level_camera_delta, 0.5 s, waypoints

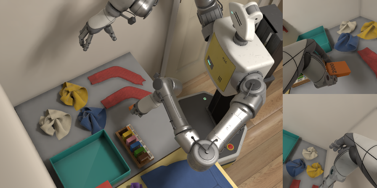R -104 1021 856, 0 100 0, -94 0 -34, 104, tips 9 -10 133, 25 112 135, 7 113 135, -11 113 131. L 64 1395 767, -20 96 18, 80 5 60, 23, tips 14 -23 134, 16 -74 135, 7 -49 67, -11 -47 60. Base. Camera 1504, 5 85 52, 100 -6 0

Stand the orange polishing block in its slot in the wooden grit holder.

R500500501500500500500 L463472458440498463485t501486497i502514497m500500500r500501500 B500500500
